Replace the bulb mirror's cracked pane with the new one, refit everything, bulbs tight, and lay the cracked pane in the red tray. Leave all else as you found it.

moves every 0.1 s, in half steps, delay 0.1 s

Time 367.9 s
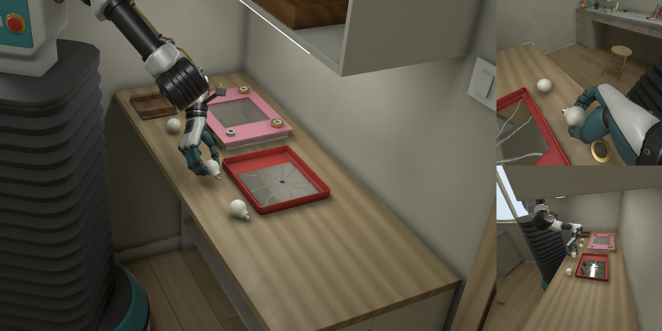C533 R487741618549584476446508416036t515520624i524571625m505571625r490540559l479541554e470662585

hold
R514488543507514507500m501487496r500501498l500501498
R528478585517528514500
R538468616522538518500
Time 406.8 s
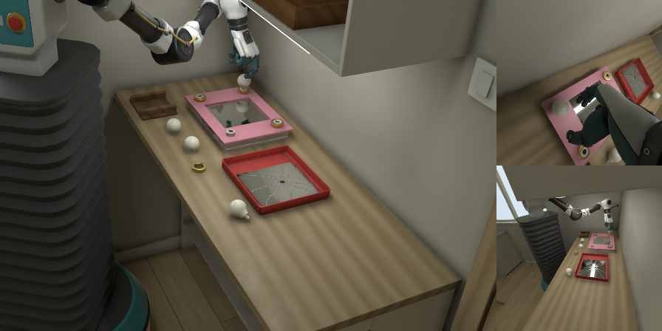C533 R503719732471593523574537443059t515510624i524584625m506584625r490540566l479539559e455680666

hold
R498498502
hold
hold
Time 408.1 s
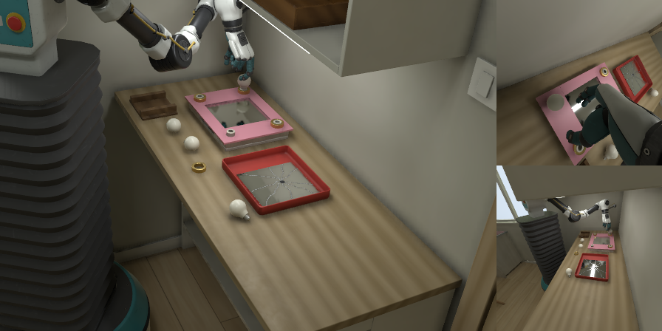C533 R502720730471593523574537443059t515510624i524584625m506584625r490540566l479539559e456680663

R501496492500500500500 B472480501
B467476501
B464474501
R496496502 B463474501
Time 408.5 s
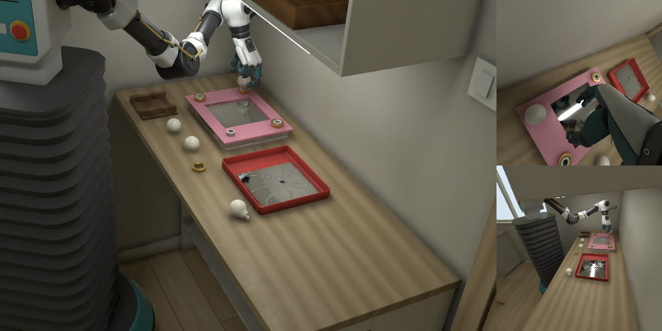C533 R509720715470593522574537444059t515510624i524584625m506584625r490540566l479539559e463680649

B466476501
B470479502
B474482501
B482488501
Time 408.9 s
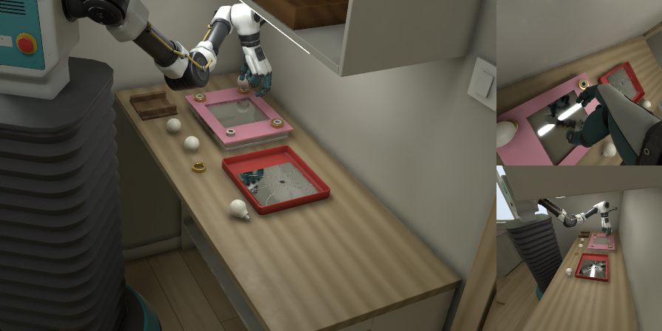C533 R516720701470593523574537444059t515510624i524584625m506584625r490540566l479539559e469680636

B491493500
hold
hold
hold
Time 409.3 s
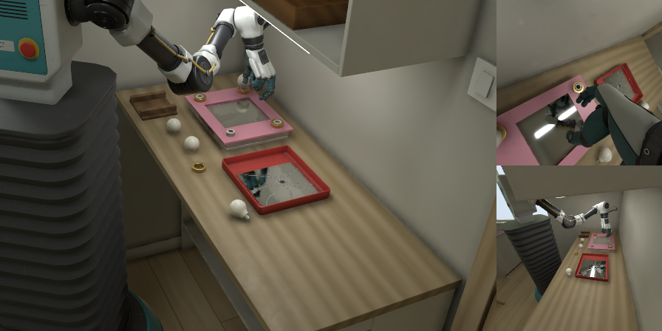C533 R517720699470593522574537444059t515510624i524584625m506584625r490540566l479539559e471680634

hold
hold
hold
hold
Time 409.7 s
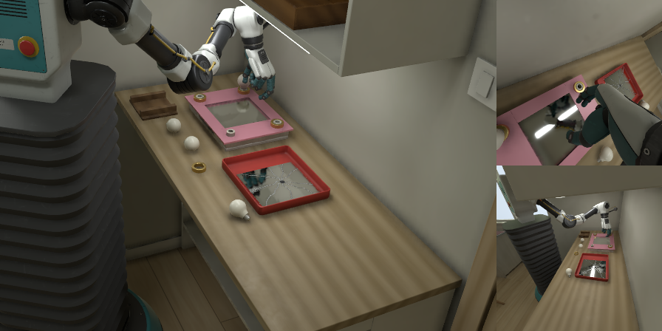C533 R517720699470593522574537444059t515510624i524584625m506584625r490540566l479539559e471680633

hold
hold
hold
R494494497500494500500
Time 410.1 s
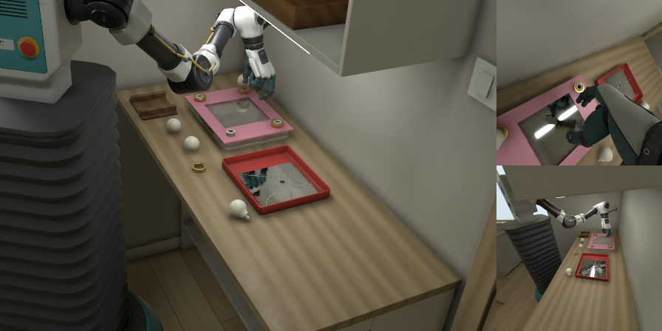C533 R517720699470593522574537444059t515510624i524584625m506584625r490540566l479539559e471680634

R480482494501464506500
R465470491501432512500
R453470484501412516500
R448478477499406514500
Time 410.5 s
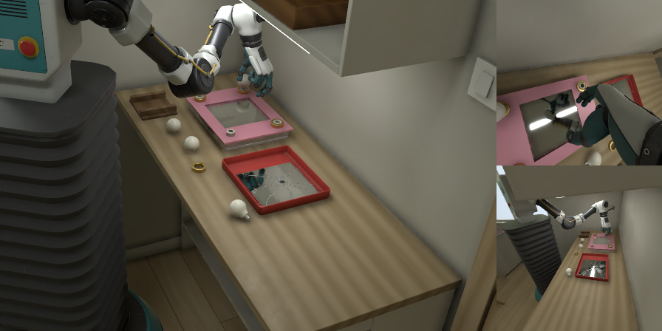C533 R511716697458590509587542474059t515510624i524584625m506584625r490540566l479539559e472682629

R445488469497406512500
R441494465497404510500
R440502458495404508500
R438508452495404508500
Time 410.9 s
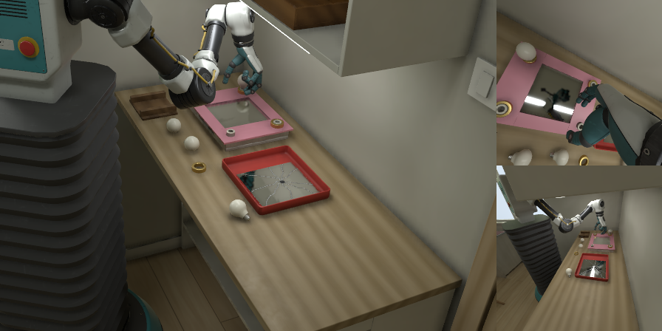C533 R500715689456588479583548529059t515510624i524584625m506584625r490540566l479539559e473685620

R439516444493406505500
R437520438493404505500
R440526432493406505500
R441530424493406505500
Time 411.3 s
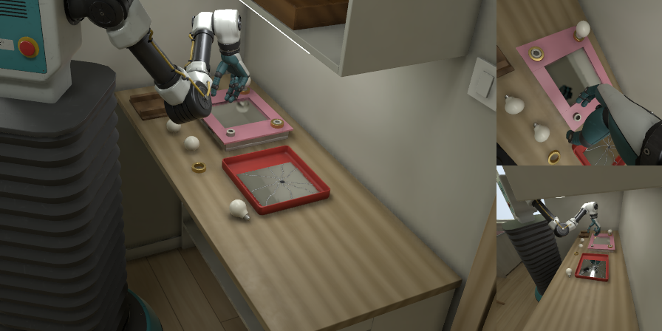C533 R490719677476585453548552570059t515510624i524584625m506584625r490540566l479539559e471690608

R443534419491406505500
R444536413491404505500
R448536409491406505500
R453536403491408505500
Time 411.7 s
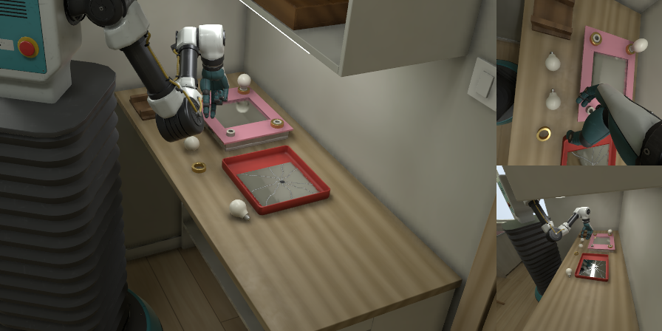C533 R481726660508582443497557582059t515510624i524584625m506584625r490540566l479539559e467693592

R459534398489410507500
R465534394487410507500
R474530393485412507500
R480528392483412507500
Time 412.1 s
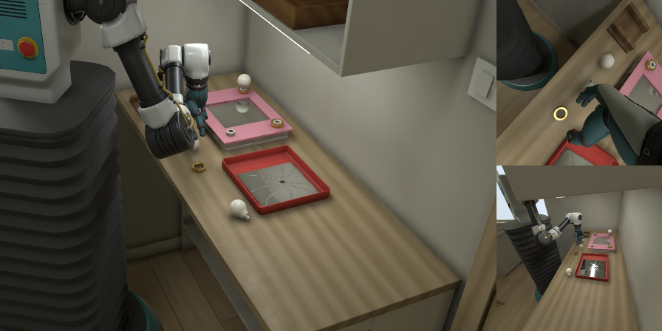C533 R475733639538579451450562561059t515510624i524584625m506584625r490540566l479539559e463692573

R490522393481412506500
R497520395481414508500
R507514400479418508500
R513512401475418508500
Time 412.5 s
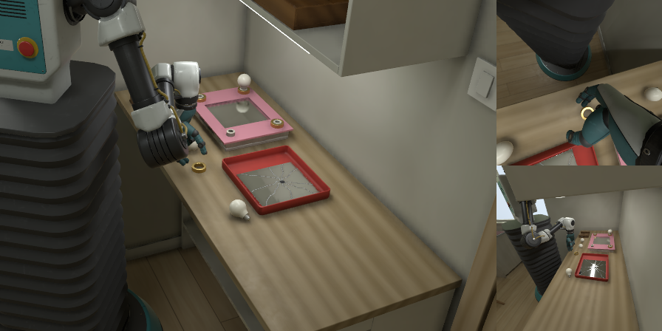C533 R476737619557576469424563516059t515510624i524584625m506584625r490540566l479539559e463685556

R522508410471420507500
R528504416469422509500
R537502423469424511500
R543498430467424513500
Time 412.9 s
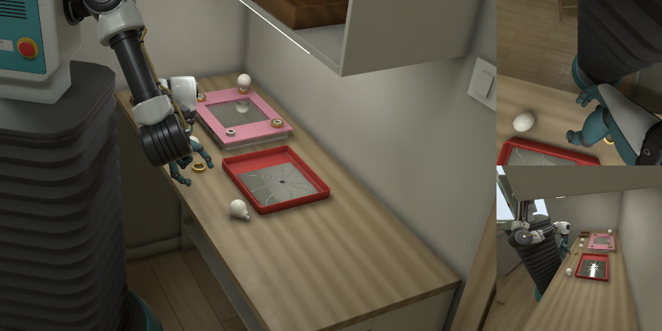C533 R482739603564576488426557464059t515510624i524584625m506584625r490540566l479539559e467674545

R552496436463426513500
R555494445461430513500
R563490451459432512500
R570486458457434512500
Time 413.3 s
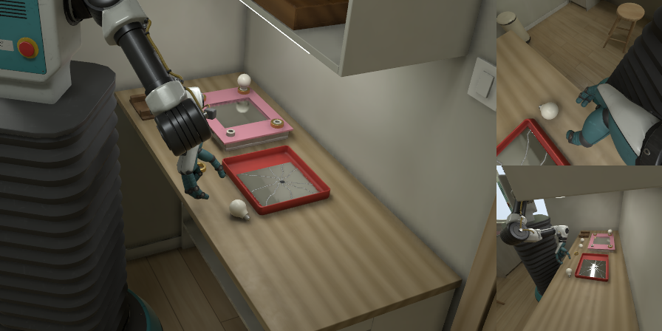C533 R493738592561579499450537421059t515510624i524584625m506584625r490540566l479539559e477663543

R579480467455434512500
R579478475455442512500
R553482487467462509500
R522490496
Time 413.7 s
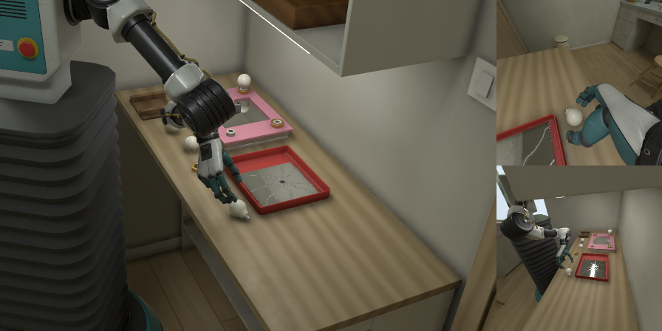C533 R507735586555584498483509402059t515510624i524584625m506584625r490540566l479539559e488654547

R500496502498496500500
R496498502
hold
hold
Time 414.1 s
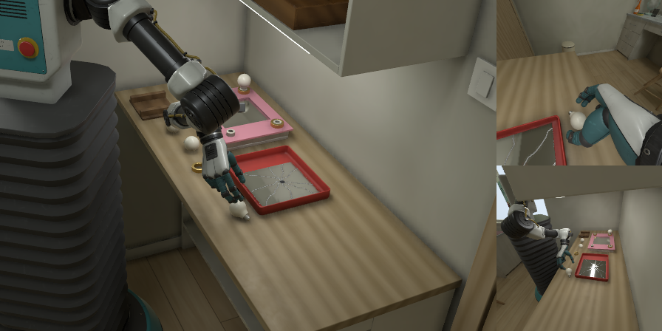C533 R507735586555584498485508401059t515510624i524584625m506584625r490540566l479539559e488654546

hold
hold
R499500506
hold
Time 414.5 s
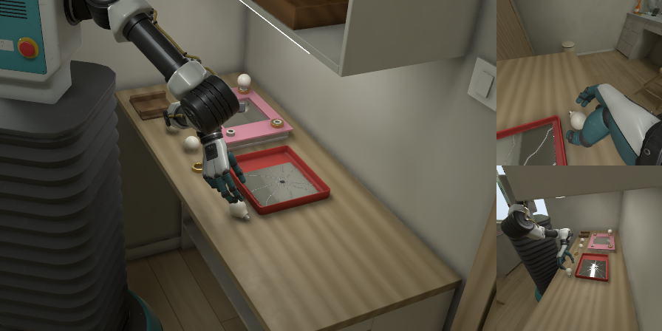C533 R507735586555584499485508402059t515510624i524584625m506584625r490540566l479539559e487654546

hold
R498498504
hold
hold
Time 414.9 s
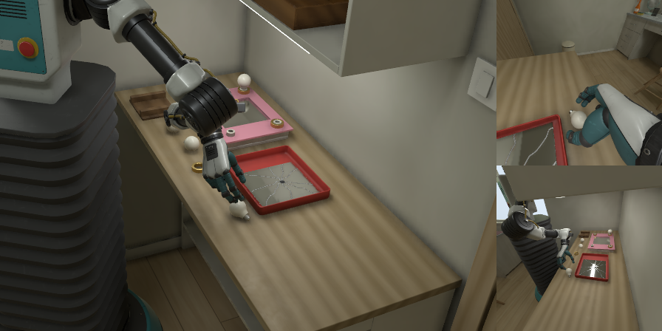C533 R507736587555584499485508402059t515510624i524584625m506584625r490540566l479539559e487655546

R500498504500520500500
R500498504500540500500
R503498508500552500500
R501498506498550500500
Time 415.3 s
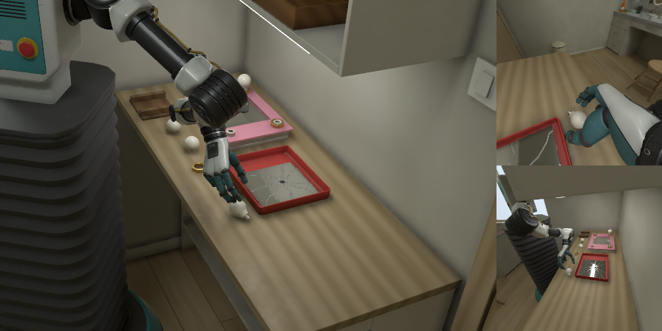C533 R508736586553584488465508407059t515510624i524584625m506584625r490540566l479539559e495650554

R499496506498534500500
hold
hold
hold
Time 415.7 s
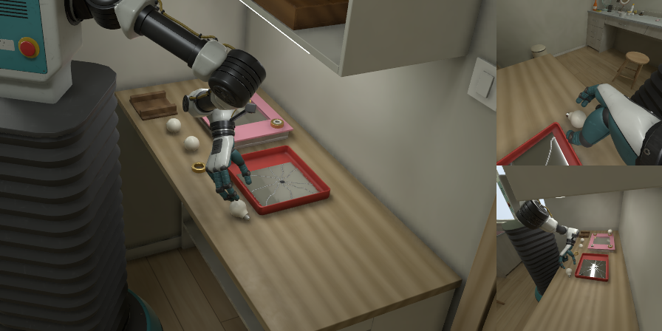C533 R508736586551583479452508413059t515510624i524584625m506584625r490540566l479539559e501645560

hold
hold
R498516498
R495534491500502500500
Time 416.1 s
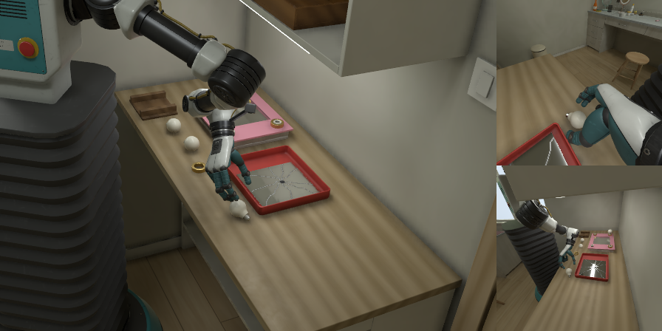C533 R508736586551583479452508413059t515510624i524584625m506584625r490540566l479539559e499647559

R489546489
R493542493
R494540499
R498536502
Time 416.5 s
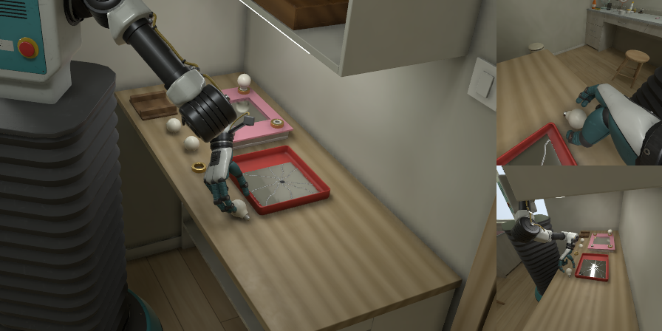C533 R507745584550584479451508413059t515510624i524584625m506584625r490540566l479539559e483666552

R498522504
R498508502
hold
Rt500507500i500493500m500494500
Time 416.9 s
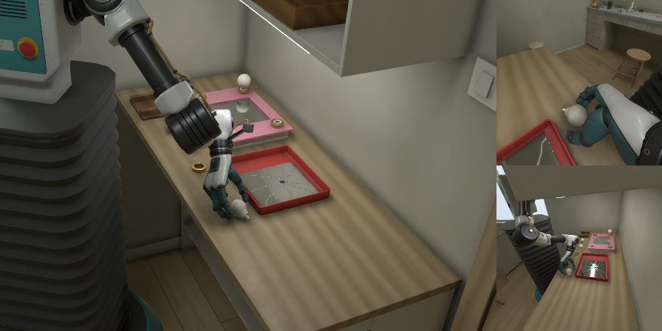C533 R507749585551584479451508413059t515510624i524584625m506584625r490540566l479539559e479670552

Rt500513500i500487500m500488500
Rt500513500i500487500m500488500
Rt500511500i500490500m500489500
Rt500504500i500499500m500499500
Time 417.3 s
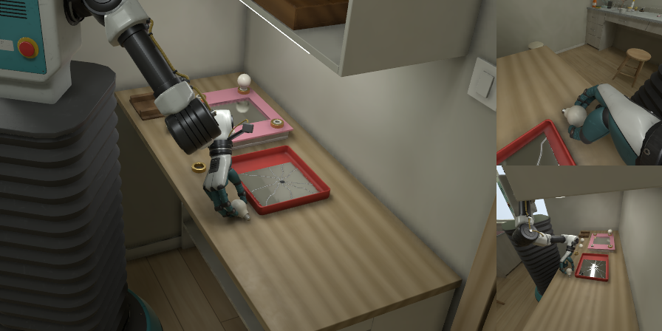C533 R507749585551584479451508413038t515520624i524573625m506573625r490540566l479539559e479670552

Rt501514497i499496499m500496498r500500497l500500498
Rt502524494i499491498m500492497l501500497
Rt502523494i499489498m500490497r500500497
R500492502t502524493i499485497m500486496r500500497l501501497
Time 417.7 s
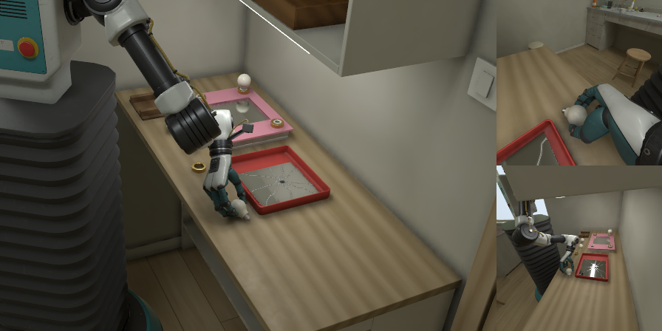C533 R507749585551584479451508413036t515523624i524573625m506574625r490540563l479539557e479670552

R500468502r500500497
R500444504r500500497l500500498
R498452504r500500497l500500498
hold
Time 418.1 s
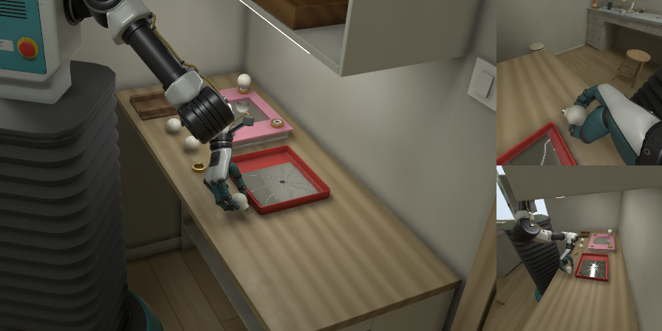C533 R507741585551583479451508413035t515522624i525572625m506573625r490540560l479540554e489659553

Rt502525493r500501497l500501498
R498496502
hold
Rr499501499l500501499
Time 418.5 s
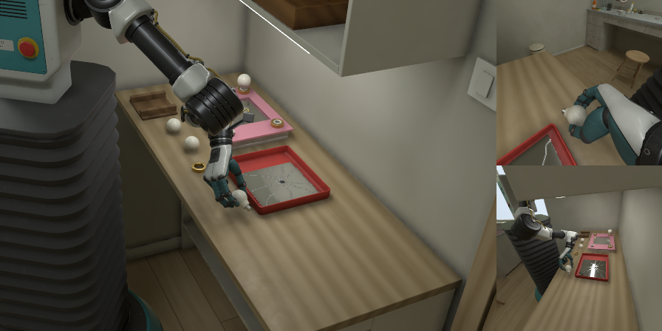C533 R507741585551584479451508413035t515522624i525572625m506573625r490541557l479541552e490658553

hold
R495480508498500500500
R486450519494502499500t503525493r500502499
R489436535496506502500
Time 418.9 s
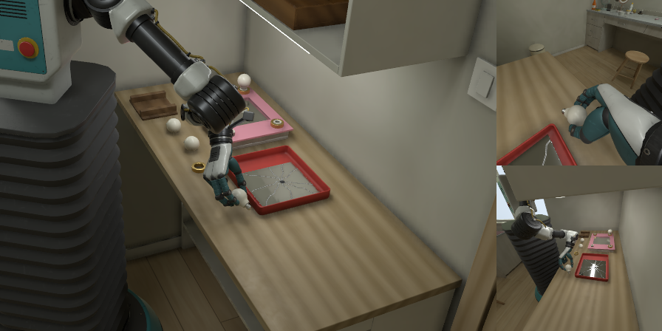C533 R506737586551583478451507413035t515522624i525572625m506573625r490542556l478542551e494654555

R507454557502514502500
R529482577510520505500
R546504593519526508500
R553510599525526508500
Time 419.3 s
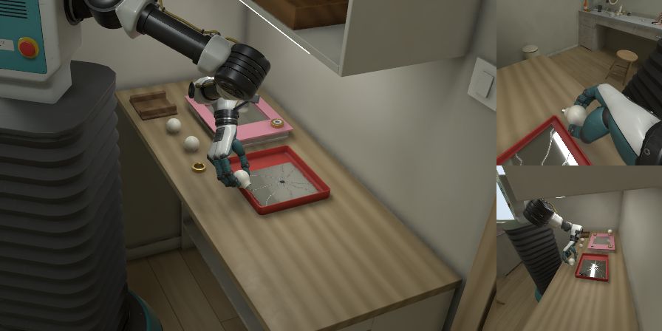C533 R510733599545586477441510420035t516522624i525572625m506573625r490543556l478542551e504645568

R553508601529526509500
R549504605531526513500
R547496607531524513500
R543490606533522513500
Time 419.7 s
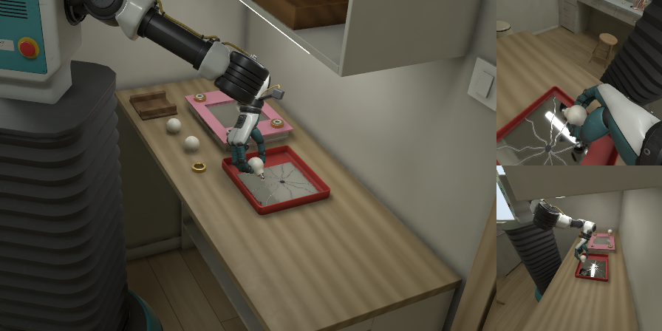C533 R520734619535593487426519435035t516522624i525572625m506573625r490543556l478542551e503653575

R539484606535522515500
R539478606537522515500
R535472606537520515500
R533466603539518516500
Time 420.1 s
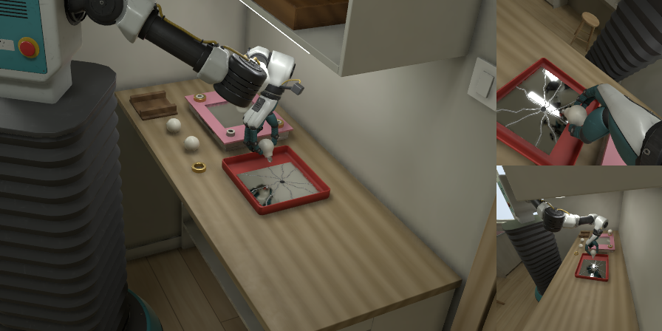C533 R527731640524597505416523452035t516522624i525572625m506573625r490543556l478542551e503657584

R529460603539518518500
R527456601539516518500
R523450598539516518500
R521446596541514516500
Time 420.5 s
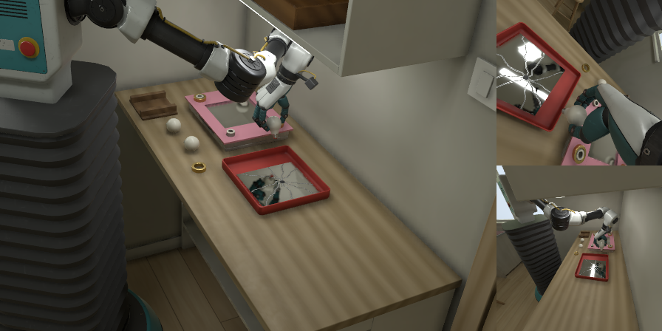C533 R532723661514595527408523468035t516522624i525572625m506572625r490543556l478542551e503659595

R520442594541514516500
R518442590539512516500
R515452580537512515500
R510480565531510511500
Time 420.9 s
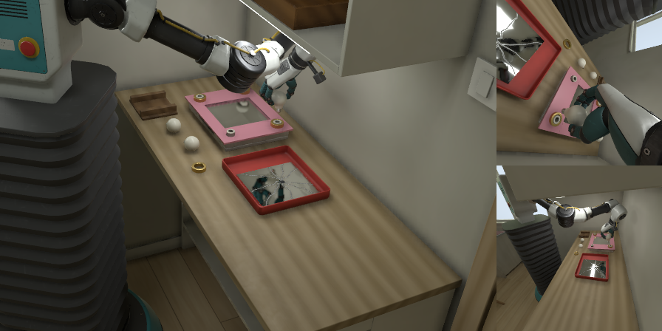C533 R535713680507586550404518481035t516522624i525572625m506572625r490543556l478542551e503658605

R506524543522506506500
R502562522510504503500
R499578508504502500500
R496568500
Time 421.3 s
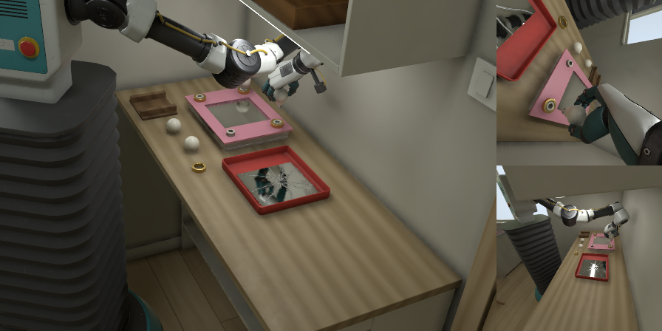C533 R537722686506581558402516487035t516522624i525572625m506572625r490543556l478542551e498662614

R494536497
R496510498500500500500
hold
hold
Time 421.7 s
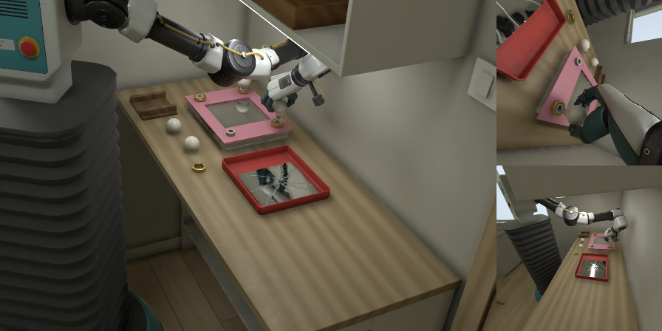C533 R537727686505581558402516486035t516522624i525572625m506572625r490543556l478542551e497663618

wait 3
R496494496
R493492491
hold
hold
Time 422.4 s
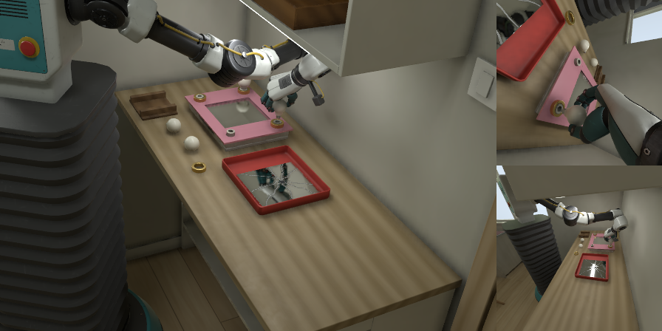C533 R537727686506581558402517486035t516522624i525572625m506572625r490543556l478542551e497663615

R494494497
hold
hold
R498502498
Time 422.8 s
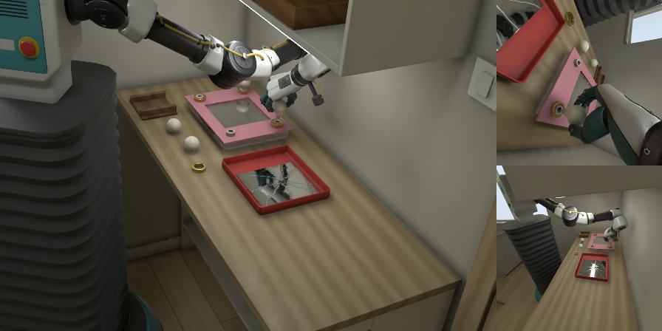C533 R536727686506581558402516486035t516522624i525572625m506572625r490543556l478542551e497663615

R498510498
R496514498
R496510498
R496508498500500498500
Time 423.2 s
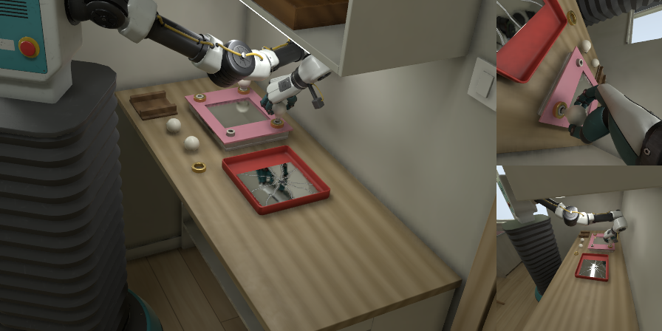C533 R537730686505581558402516486035t516522624i525572625m506572625r490543556l478542551e496663617

R496508498
R494504497
hold
hold
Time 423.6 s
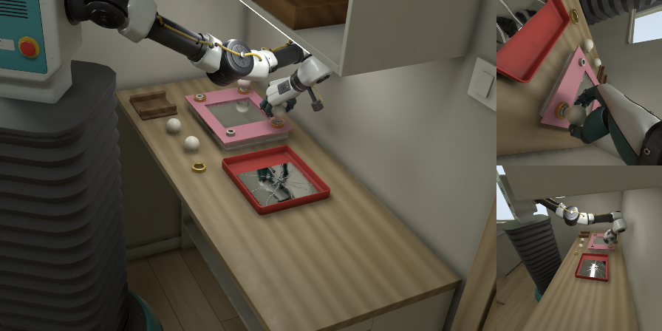C533 R536731686506581558402517486035t515522624i525572625m506573625r490543556l478542551e496663618

R498496496t503519496i498489498m500491498
Rt501506499i499496499m500497499
Rt500499500i500501500m500501500
Rt500497500i500503500m500503500
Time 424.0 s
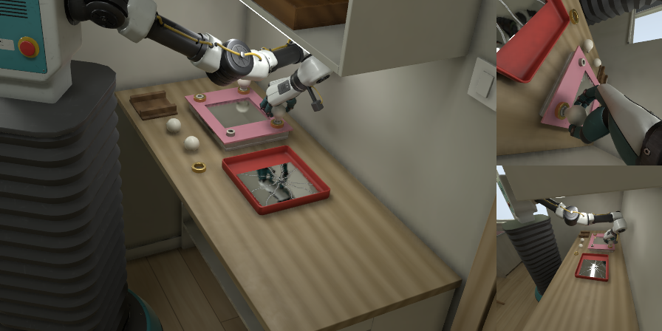C533 R536731686506581558402517486038t515521624i524573625m506574625r490543556l478542551e496663619

Rt500495500i500505500m500505500
Rt500490500i500509500m500508500r500498504l500499501
Rt500493500i500506500m500508500r500499503l501498505
Rm500503500r500498507l500499504
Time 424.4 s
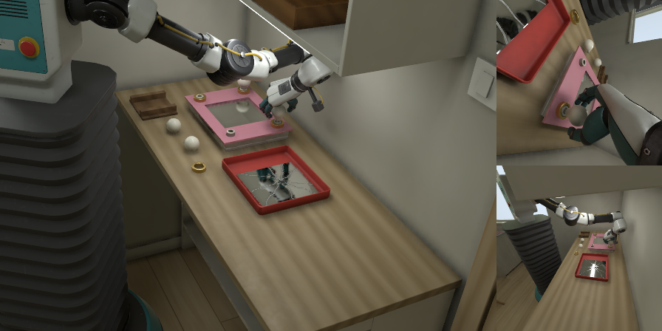C533 R537732685506581558402517486054t515513624i524581625m506582625r490542559l478541553e496663619

Rr500500504l500499503
Rm500498500r500500504l500500502
R494494497496500498500r500500502
R492492501475504488500r500500502l500500502
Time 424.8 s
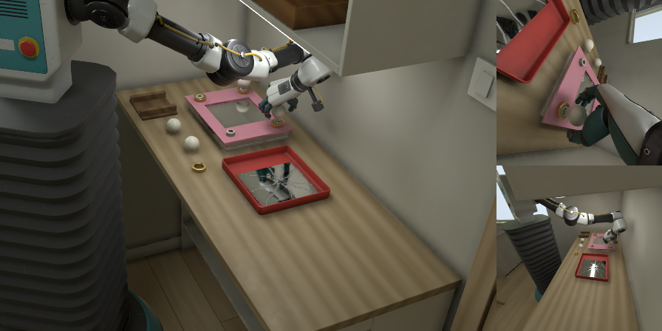C533 R537731685506581558402517486055t515512624i524582625m506582625r490541563l478540557e496663619

R489490505450510473500r500500502
R489490511437514464500r500500502l500500502
R491492513433514462500r500499501
R491492511439514466500t500507500i499493500m500493500r500499501l501499502
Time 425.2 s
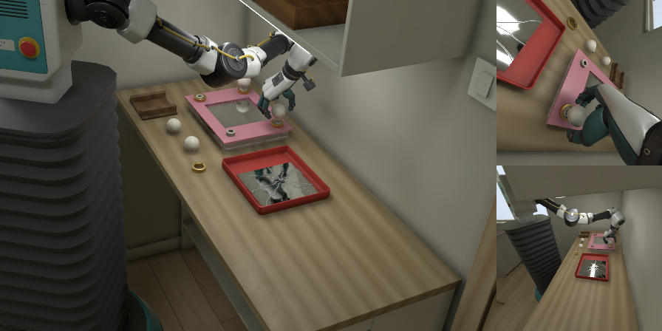C533 R537731686527593525406531485055t515512624i524582625m506581625r490541566l478540559e489667628

R491492507460510478500t500512500i499488500m500488500
R494494501t500512500i500488500m500488500
R496496496496502498500t500501500i500499500m500499500
R500496496500512498500t501507499i499497499m500497498r500500498l500501498
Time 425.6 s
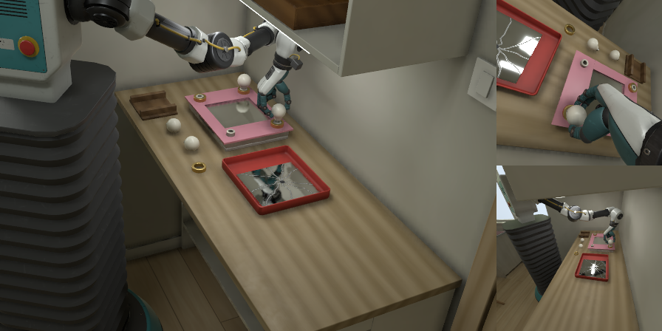C533 R536731686536593507409537483038t515520625i524574626m506573626r490540566l479539560e484666637

R500496498500552498500t501517496i499492498m500493497r500500497l501500497
R498496502500594498500t502522494i499488497m500489496
R500496502500620500500r500500497l501500497
R500496502502626500500t503523494i498485497m499485496r500500497
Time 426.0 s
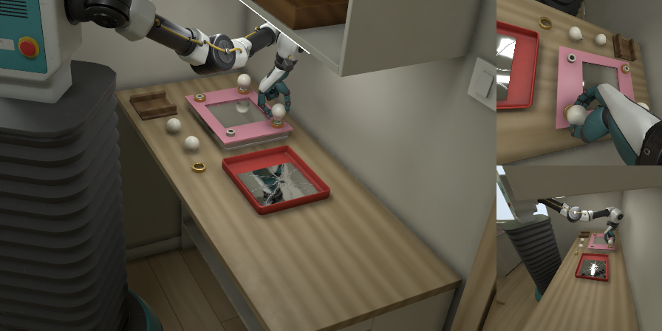C533 R536731686536593487412538529035t514523624i524574625m507574625r490540563l479539557e485667634

R502494502502624500500l500500497
R502494500502622498500r500500497l500500498
R504494500502620498500t504523494l500500498
R504496498502618498500r500501497l500501498
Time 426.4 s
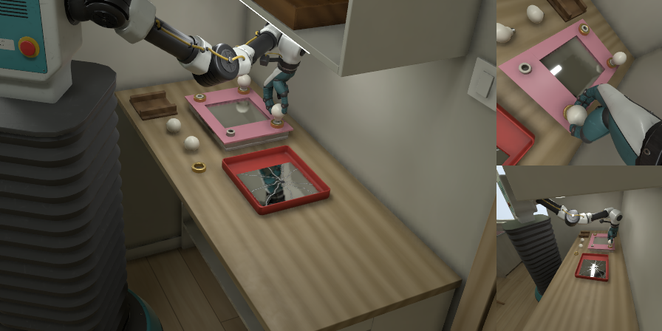C533 R536731686516593466460538584035t514523624i524573625m506573625r490540560l479539554e487671625

R504496496500614500500
R504496496500614500500
R505496494500616498500r499501498l500501499
R503494494500618498500
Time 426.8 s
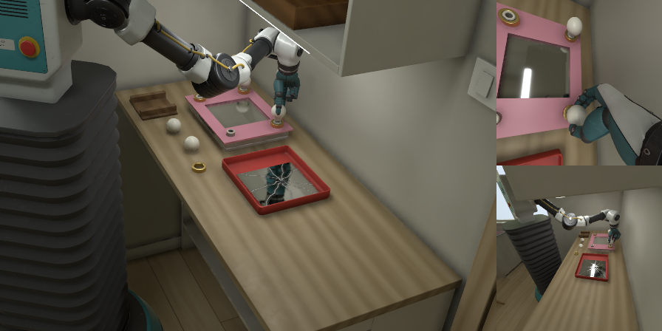C533 R536731686488592464529538588035t515523624i524573625m506573625r490541558l479540552e487674619

R503496492500618498500
R501496492500620498500
R501496492500622498500t502523493r500502499l500501499
R499496492500622500500
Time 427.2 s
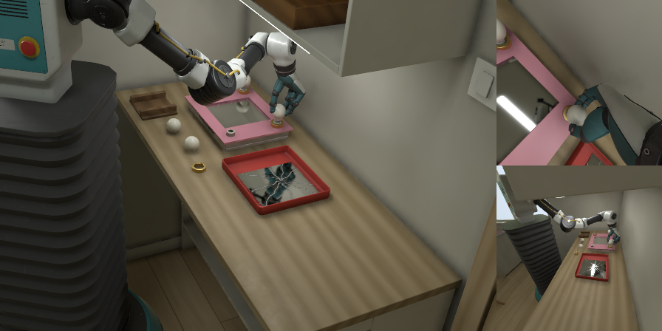C533 R536731686467593483583537541035t516523624i524573626m506573626r490542556l478541551e485677617

R497496492500626500500
R497496492500626500500
R497496492500606498500t501513497i499492499m500492498
R496494496500558498500t500501500i500499500m500499500
